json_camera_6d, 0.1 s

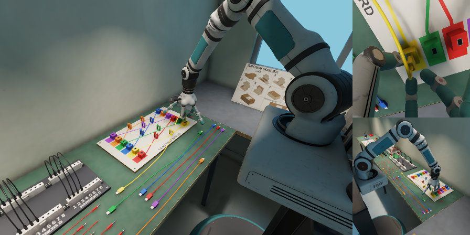R 51 -8 1018, -7 84 54, 40 -47 79, 28, tips 0 -22 146, 112 -36 130, 12 18 146, -12 18 147, -111 -36 131. Base. Camera 1367, 7 -84 -54
{"arm": {"position": [0.051, -0.008, 1.018], "rotation": [-0.915, -0.268, 0.302, 0.398, -0.472, 0.787], "gripper": 0.028, "thumb": [0.000, -0.022, 0.146], "index": [0.112, -0.036, 0.130], "middle": [0.012, 0.018, 0.146], "ring": [-0.012, 0.018, 0.147], "little": [-0.111, -0.036, 0.131]}, "base": [0.000, 0.000, 0.000]}

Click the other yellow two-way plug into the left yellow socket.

{"arm": {"position": [0.051, -0.012, 1.016], "rotation": [-0.915, -0.269, 0.301, 0.398, -0.472, 0.787], "gripper": 0.029, "thumb": [0.000, -0.022, 0.147], "index": [0.112, -0.036, 0.129], "middle": [0.013, 0.018, 0.146], "ring": [-0.013, 0.018, 0.146], "little": [-0.114, -0.037, 0.128]}, "base": [0.000, 0.000, 0.000]}
